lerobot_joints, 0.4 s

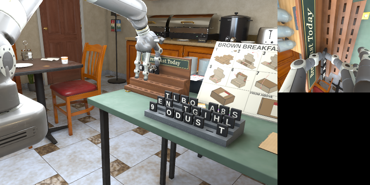R joints -43 52 -56 78 37 51 151, 826 104 148, 48 -4 -87, -87 7 -49, 6, tips 0 -15 176, 30 111 167, 0 14 178, -30 111 168. Torso joints 654. Base. Camera -73 -571 340, 72 63 -29, 66 -75 1
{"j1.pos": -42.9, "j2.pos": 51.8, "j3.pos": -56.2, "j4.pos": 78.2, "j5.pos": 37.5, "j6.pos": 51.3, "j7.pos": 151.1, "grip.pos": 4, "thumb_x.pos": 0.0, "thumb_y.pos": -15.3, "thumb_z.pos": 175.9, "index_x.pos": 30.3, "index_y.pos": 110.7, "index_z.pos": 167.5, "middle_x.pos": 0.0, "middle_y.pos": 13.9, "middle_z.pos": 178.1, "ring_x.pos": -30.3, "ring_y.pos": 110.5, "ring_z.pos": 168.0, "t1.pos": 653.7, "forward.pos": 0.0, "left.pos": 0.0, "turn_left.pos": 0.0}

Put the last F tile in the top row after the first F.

{"j1.pos": -43.6, "j2.pos": 51.1, "j3.pos": -55.5, "j4.pos": 81.0, "j5.pos": 40.8, "j6.pos": 46.2, "j7.pos": 150.5, "grip.pos": 0, "thumb_x.pos": 0.0, "thumb_y.pos": -12.1, "thumb_z.pos": 174.9, "index_x.pos": 30.3, "index_y.pos": 110.6, "index_z.pos": 167.6, "middle_x.pos": 0.0, "middle_y.pos": 8.2, "middle_z.pos": 176.1, "ring_x.pos": -30.3, "ring_y.pos": 110.9, "ring_z.pos": 167.2, "t1.pos": 653.8, "forward.pos": 0.0, "left.pos": 0.0, "turn_left.pos": 0.0}
